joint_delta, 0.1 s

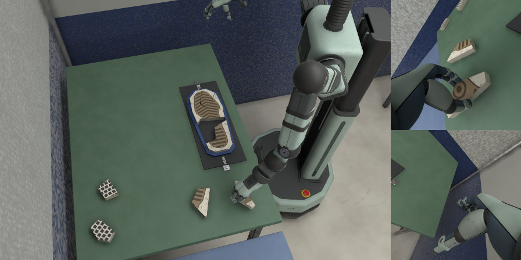R joints 155 44 44 127 58 -2 -15, 460 -217 211, -1 0 -100, 100 0 -1, 81, tips 13 -10 103, 18 89 104, 3 90 105, -11 90 102. L joints 149 31 -53 121 -24 18 -25, 348 528 44, -1 1 -100, -85 -53 0, 37, tips 13 -13 105, 20 -62 105, 5 -63 105, -8 -34 51. Torso joints 712. Base. Camera 478 1071 1178, 3 -58 -81, -100 -7 0

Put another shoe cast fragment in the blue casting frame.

R499501499499499500498500 L518409532555559507621485t501484497i499506499m500507498r500500498 B500500500
